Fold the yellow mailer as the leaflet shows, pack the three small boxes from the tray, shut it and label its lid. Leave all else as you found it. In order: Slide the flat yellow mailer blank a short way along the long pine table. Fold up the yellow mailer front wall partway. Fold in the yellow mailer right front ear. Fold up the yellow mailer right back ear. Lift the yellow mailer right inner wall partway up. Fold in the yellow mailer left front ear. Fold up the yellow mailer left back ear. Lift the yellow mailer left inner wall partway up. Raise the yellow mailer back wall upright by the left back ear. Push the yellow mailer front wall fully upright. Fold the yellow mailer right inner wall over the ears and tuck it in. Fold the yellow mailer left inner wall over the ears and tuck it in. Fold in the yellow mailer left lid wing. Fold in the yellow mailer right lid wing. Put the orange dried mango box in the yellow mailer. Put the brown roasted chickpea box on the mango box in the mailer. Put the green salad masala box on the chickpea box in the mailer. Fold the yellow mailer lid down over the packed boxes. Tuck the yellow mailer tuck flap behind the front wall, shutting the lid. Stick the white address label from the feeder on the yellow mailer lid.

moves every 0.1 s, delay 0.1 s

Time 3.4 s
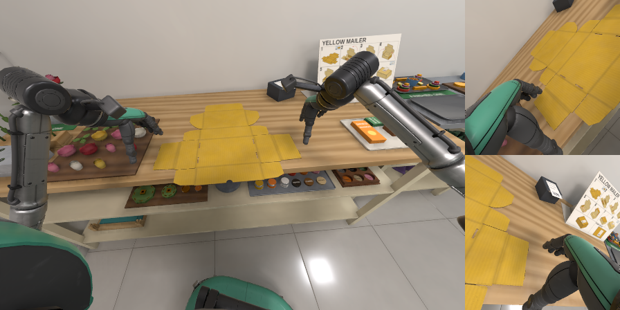C547 R551574354500600501524499597096t515488623i521606624m504606625r487607622l472604602e594559267 L434570333500600499475499403096t515512623i521394624m504394625r487393622l472396602e394583264

hold
B502499502
B507498508
B515495517
B522493525
B529491532
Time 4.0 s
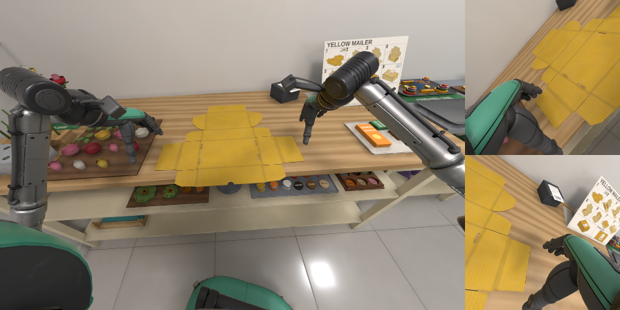C547 R551574354500600501524499597096t515488623i521606624m504606625r487607622l472604602e594559266 L434570334500600500475500403096t515512623i521394624m504394625r487393622l472396602e394583265

B534490538
L500500501 B538488543
B540488546
B541488546
B540488546
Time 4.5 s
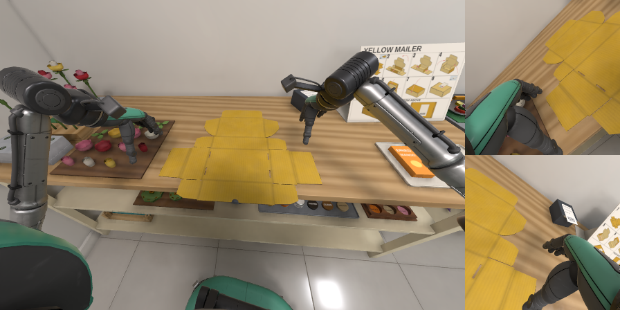C547 R551574354500600501524499597096t515488623i521606624m504606625r487607622l472604602e594559263 L434570333500600499475499403096t515512623i521394624m504394625r487393622l472396602e394583264

B538488544
B535489540
B530491534
B524492528
B517494520
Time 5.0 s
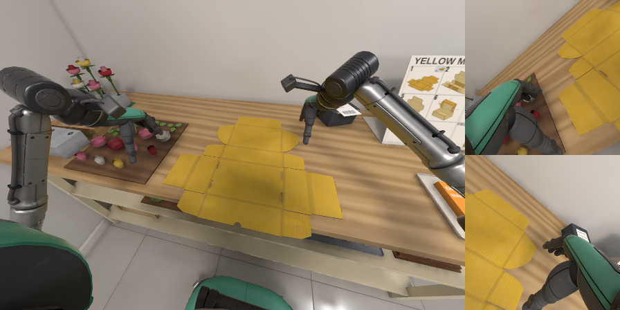C547 R551575354500600501524499597096t515488623i521606624m504606625r487607622l472604602e593559264 L434570333500600499475499403096t515512623i521394624m504394625r487393622l472396602e394583264

B510497511
hold
hold
hold
hold
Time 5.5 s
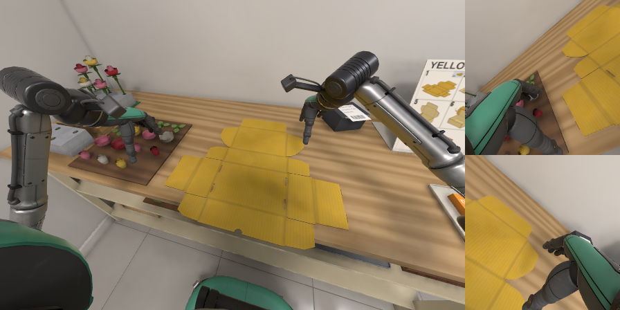C547 R551574354500600501524499597096t515488623i521606624m504606625r487607622l472604602e594559267 L434570333500600499475499403096t515512623i521394624m504394625r487393622l472396602e394583265

hold
hold
hold
hold
Lt504498501i500498499
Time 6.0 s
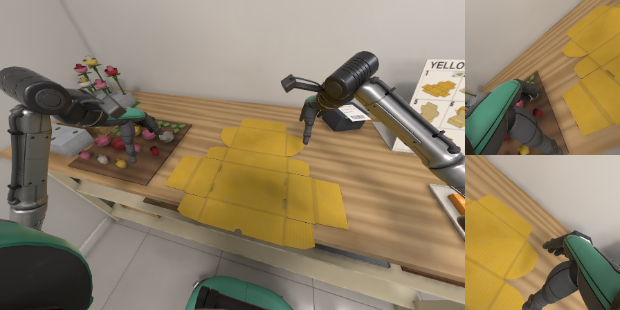C547 R551574354500600501524499597096t515488623i521606624m504606625r487607622l472604602e594559267 L434570333500600499475499403096t515512623i521394624m504394625r487393622l472396602e394583264

Lt531479502i501490496m500493499r500498499
Lt555449491i503474485m500482496r499488496l498497498
Lt556421471i505466477m500468489r497480491l494491493
Lt522410454i505471477m500462480r496468480l490485487
Lt491430459m501475485r496475482l490482483
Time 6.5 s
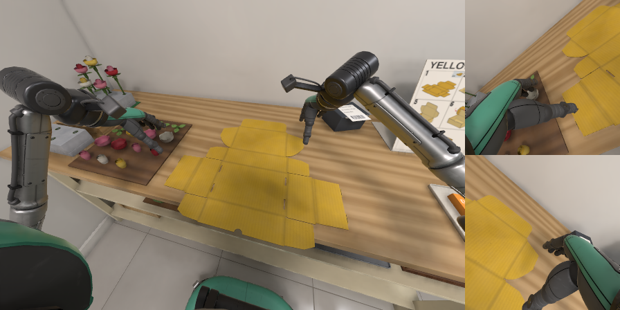C547 R551574354500600501524499597096t515488623i521606624m504606625r487607622l472604602e594559267 L434570333500600499475499403071t577454608i525367609m504369619r486378616l469392600e394583264

Li501494493l493488487
Lt484484491i500498497m500494494r499493493l497494493
hold
Rt504502501i500502499 Lt494497499i500499499l499499499
Rt531521502i501510496m500507499r500502499 Lt496498500i500499499
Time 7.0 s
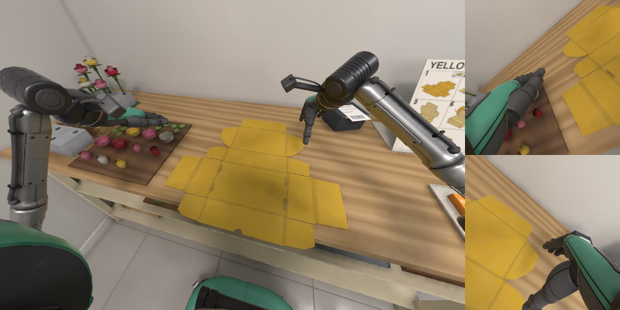C547 R551574354500600501524499597096t515488623i521606624m504606625r487607622l472604602e594559267 L434570333500600499475499403030t558398576i526359601m504347603r483355598l461378586e394583264

Rt556551491i503526485m500518496r499512496l498504498 Lt498499499
Rt556579471i505534477m500532489r497520491l494509493 Lt500499499i500498497
Rt522590454i505529477m500537480r496533479l490515487 Li500499498l500500499
Rt491570459m501525485r496525482l490516485
Rt480540476i501506493m501512491l493511488 Li501497497l501500500
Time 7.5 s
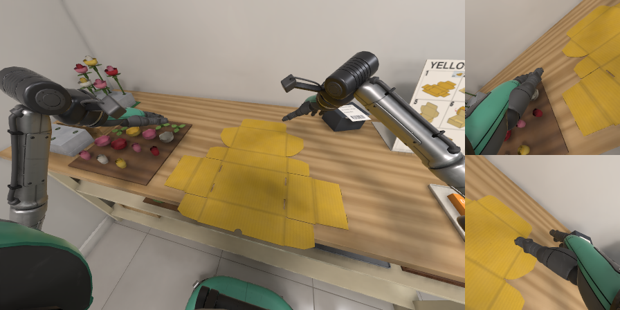C547 R551574354500600501524499597051t578576591i526639602m504643611r484634608l465613596e594559267 L434570333500600499475499403028t556396575i526359601m504347602r483355598l460377585e394583264

Rt484516491i500502497m500506494r499506493l497506493
Rt491506497l499502497
R502502493501497500500t494503499i500501499 L500503499501504500500i500499499e497500494
R506507480502489501500t497502499i500501499 L502509499502511498500i500499499l499500500e493500484
R509512469503483501500m500501499 L503514498502517497500e497504479
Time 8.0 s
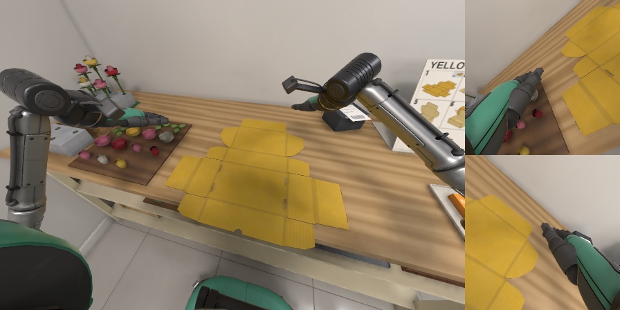C547 R551575352500600502521498598029t556603575i526641601m504653602r483644597l460622586e595559266 L434571333500600500472500404029t556396574i527357598m504347602r483355598l461377585e394583263

R511513464504481502500i500503497 L503515497503519497500i500499498
R511513463504481502500 L503516497503520497500
R511514464503481502500i500501498 L503517498503520497500
R510513465503481501500 L503517498503520497500
R510513465503481502500 L503517498503520497500i500500499
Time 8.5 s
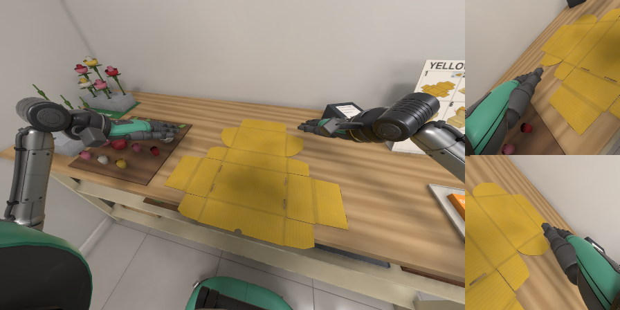C547 R557582335496600508488492599029t556604575i526642600m504654602r483644597l460623586e609563244 L436579333507600504441507420029t556396574i527359600m504347602r483355598l460377585e395587254

R510513464503481502500i500501499 L503516498503520497500
R511513464503481502500i500501499 L503516498503519497500
R511513464503481502500 L503517498503519497500i500499499
R510513465503481502500i501501498 L502517498503520497500i500496495
R510514465503481502500i501502497 L502516499503520497500
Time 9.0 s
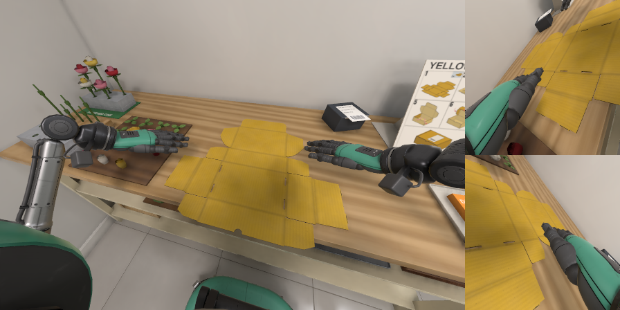C547 R561589316491599512455485588029t556604575i526641600m504654602r483644597l460623586e619553219 L438588332514599506418515445027t556396574i526361602m504347602r483355598l460377585e397589251

R511514465503481502500 L503516499502520497500
R511514465503481502500 L504517498502520497500
R510515466504481502500i500501499 L504519498503519498500i501497496
R502521474503484502500 L510525497503516498500
R487533490502491501500 L521535494501510499500
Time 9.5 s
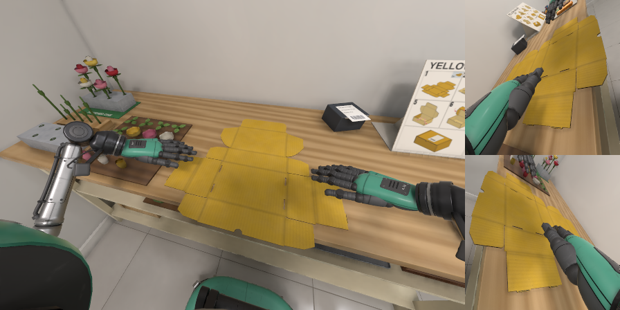C547 R566596299484598515429478567030t556604575i527643597m504654602r483644597l460623586e622531203 L440597331521598505405521478028t556396574i526360601m504347602r483355598l460377585e398589252

R480535501 L524534493500504499500e513512489
R487521503 L515520496500501500500e510509492
R496505501 L504505499
hold
hold
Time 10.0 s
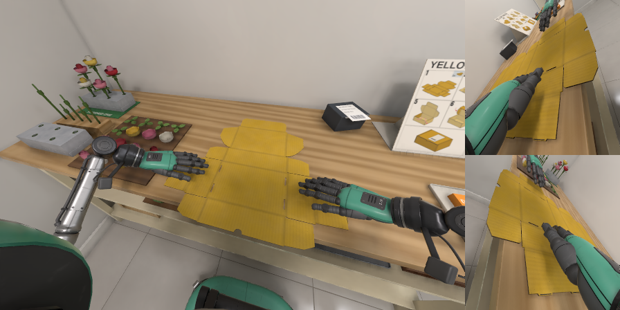C547 R560607298483597515426477563030t556604575i527644597m504654602r483644597l460623586e621539205 L447608328522598504404522484028t556396574i527360601m504347602r483355598l460377585e401593249

hold
R501512499 L499511499
R501523498 L498522498
R500524497 L498523498
R500517498 L499516500
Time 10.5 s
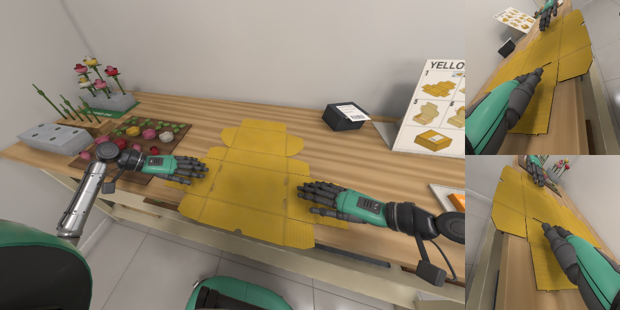C547 R560613297483597515426477563030t556604575i527644597m504654602r483644597l460623586e621541206 L446613328522598503404522484028t556396574i527360601m504347602r483355598l460377585e402593248

R500513500 L500513500i500497496
R502512500 L502513500i500498497
R508510504m500497503r500501500 L508511504i500499498r500500499
R514507508r499501500 L515508509i500504503m501503503
R520506512m500496505r499499502 L520506512i500501500r500501501
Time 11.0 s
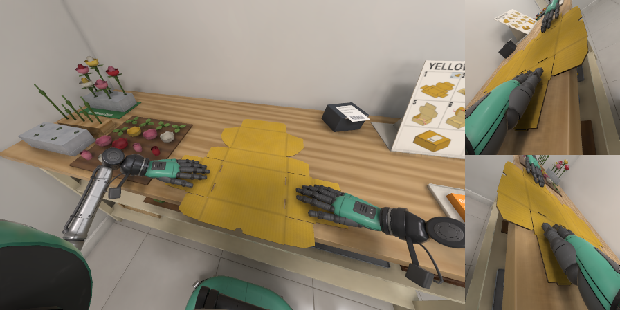C547 R562617299482597517426475563033t556604575i528646594m505657597r483648594l460623586e621545207 L448617330525597505405526484032t556396574i527355596m504344599r483354596l460377585e404594247

R521505512m499497505r499497504 L521506512i500504503m501504504
R522505511i498497504m499496506r499495506 L520506512i500501499m500504504r500501502
R521504511i498496505m498494508 L519505512i499504503r500502503
R521504511i497495506m498493509r499494507 L520505512i500501499m500503504
R521505511m498493509 L520505512i499504502m500506507
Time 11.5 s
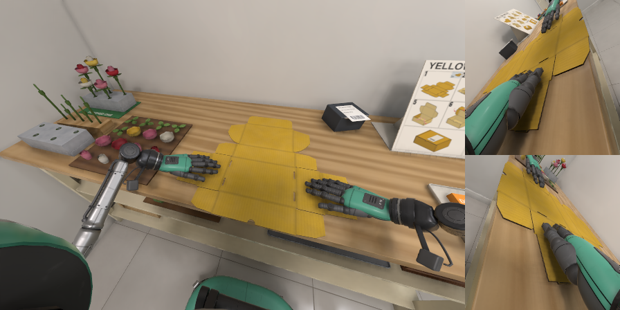C547 R571617305481597518426474562033t556604575i528646594m505658597r483647594l460623586e621548208 L457617335526596505405526484031t556396574i527356596m505345599r483354596l460377585e407595253

R521505511i497495506m498493509r499494506 L519506512i500500497r499501501
R521506510i497494506m498493508r499495505e499506508 L519505512i499501499m500505506
R522506511i497494506m498492509r499495506e499506508 L519505512i500498495
R521503510i497494506m498491509r499495506e499505508 L518501511499500504500i500500499r499503503
R515484506m498492508e502493503 L512481508i500500501
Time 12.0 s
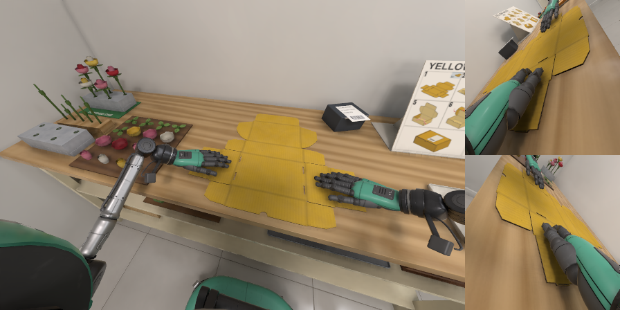C547 R580616310481596518426474562030t556604575i527643597m505655601r482645597l460623586e620551210 L466618341525597505405526484032t556396574i527355592m505344598r482353595l460377585e411596260

R508462502i498495506m498492508e505479499 L506463504i500502504m500506508r499504504
R503445501i501500500m498495504r501500500 L501467501i500502504r500501501
R500444499i502504496m500504495r501503497 L499485499i500501503m500499499r501499499
R499463498m501507492r501504496 L499497499m500498497
Rm501508492 Li500500501
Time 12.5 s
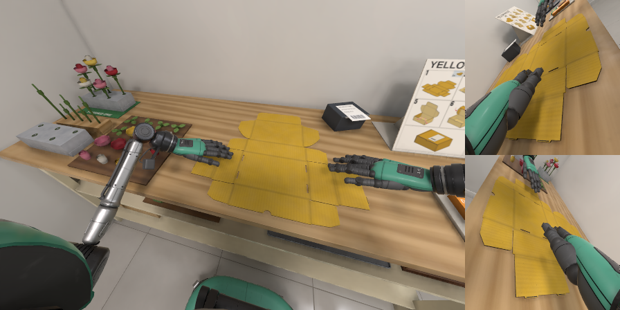C547 R582595311483597516426477563024t556604575i526641599m503645612r482643600l460623586e622542209 L468606341522597504404523484029t556396574i527356596m505349605r482356598l460377585e411594265

R500499500m501506493 Li500501501
Rr500501498 L501500500
Rm500503496
Rr500500499
Rt503498500i500499501m500502498
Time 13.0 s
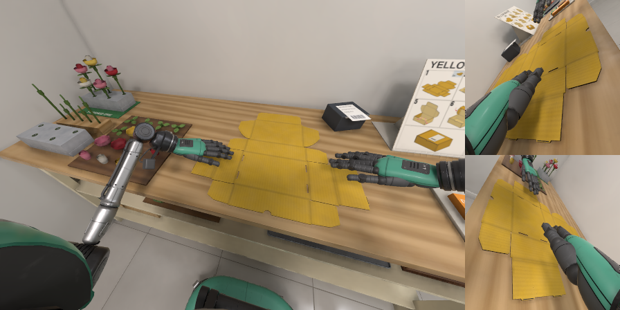C547 R582594310483597515426477564027t556604575i526643597m504649607r482646596l460623586e622541208 L468606341522597504404522484029t556396574i527357597m505347602r482356598l460377585e411594265

Rt518481511i496491509m499481513r500491509l500499501
Rt521452530i492478520m499432518r502451524l502482513
Rt501424544i490468523m501401488r506409506l511439515
Rt458409540i493475516m503418458r507408467l517420485
Rt441426523i496481509m502459450r505443447l514438463
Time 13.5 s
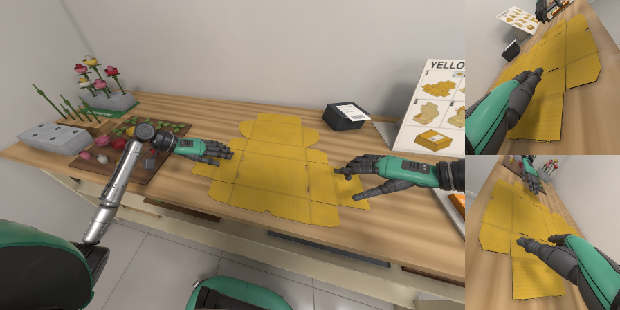C547 R582594310483597515426477564028t573549610i518618618m505565615r487576617l467584604e622541208 L468606341522597504404523484029t556396574i527357597m505347602r483356598l460377585e411594265

Rt456455505r502482460l511474460
Rt479479497r501498485
Rt491492497l502500494
Rt494497499i500503499r500500499l501500497
R492501503499503500500t496509501i500495500 L503500501500501500500
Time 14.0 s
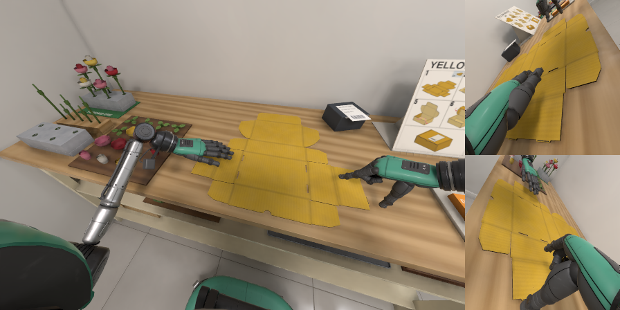C547 R582594310483597515426477564070t518488623i515602625m506544575r490540567l479539561e622541208 L468606341522597504404523484029t556396574i527357597m505347602r483356598l460377585e411594265

R476502508498510499500t499515501i500489500l500500499 L510500504500504500500
R462503512497517499500t500516499i500488500 L516500507500506500500
R456503514497520499500t500512494 L518500508500507500500
R455503513498520499500t500511488i500493491 L518500508500507500500
R456503511498520499500t500509486i500489484 L518500507500507500500
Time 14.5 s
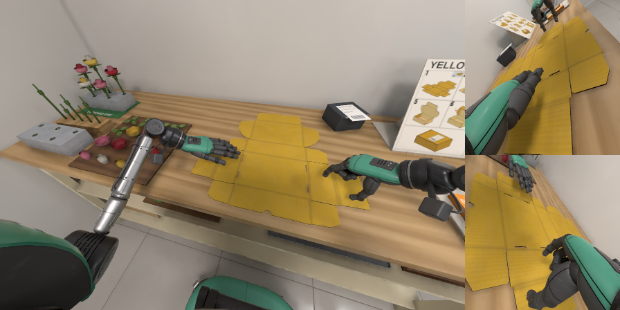C547 R567595315487598514443481580045t516507621i515590625m506544575r490540566l479539560e621546212 L474607344522597502403522492029t556396574i527357597m505347602r483356598l460377585e414593271

R457502509498520499500t501511496i501491497m500500499r500500499l500500499 L518500507500507500500
R457502506498520499500t500499501i500502499l501500500 L518500507500507500500
R457503501498520498500t500500497i500500495 L518500508500506500500
R457503496498521498500t500507495i501491495m500500499r500500499l500500499 L518500508500506500500
R457502491498521499500t501520492i503479493m500500497r500500497l500500498 L518500507501507500500
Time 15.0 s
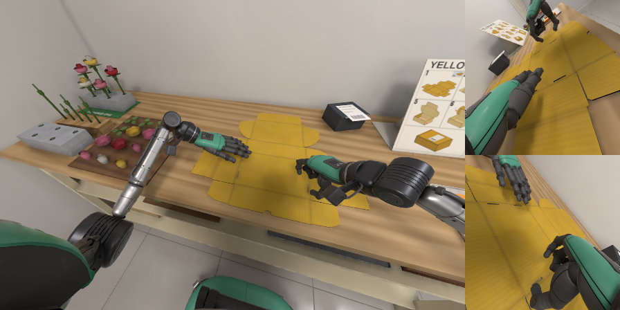C547 R545597318494599513473486595033t516514612i515580613m506544574r490540566l479539559e615563226 L484607348522598499403522504029t556396574i527357597m505347602r483356598l460377585e420591279

R457502487498520499500t500499498i500501497m500500501r500500501l500500501 L518500507501507500500
R457502483498519499500t500500501i500498498m500499500r500501500l501500500 L517500507500507500500
R457502481498520498500t500490499i499509497m500500502r500500502l500500502e455529534 L518500507500507499500
R457503479497520498500t499493500i499506499e450526534 L518500507500507499500
R456503478497520498500e445523532 L518500507500506500500
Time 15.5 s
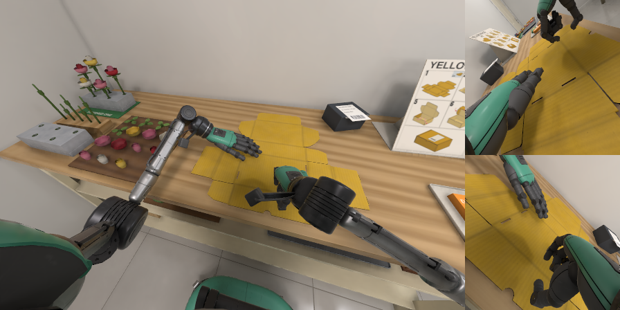C547 R523598310499599511508489599024t516519608i516574609m506544574r490540566l479539559e596582242 L493608351522597496404523517029t556396574i527357597m505347602r483356598l460377585e427588287

R464502481497516499500 L514501506500505500500
R481500490t500499500 L508499503
R495501497499502499500
hold
R501500500500500500500 L500500500
